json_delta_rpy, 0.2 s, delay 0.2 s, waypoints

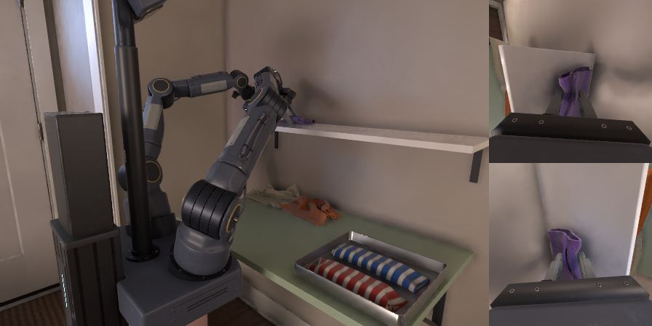R 674 83 389, 72 0 -69, -69 0 -72, 30. L 674 239 390, 72 0 -69, 69 0 72, 30. Base. Camera -319 -764 489, 64 74 -22, 76 -65 -1

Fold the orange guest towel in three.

{"right": {"position": {"x": -25.5, "y": 0.0, "z": 0.3}, "rotation": {"roll": 0.1, "pitch": -0.5, "yaw": -0.1}}, "left": {"position": {"x": -25.5, "y": 0.2, "z": 0.0}, "rotation": {"roll": 0.0, "pitch": 0.0, "yaw": -0.1}}, "base": {"forward": -0.1, "left": -0.2, "turn_left": 0.0}}
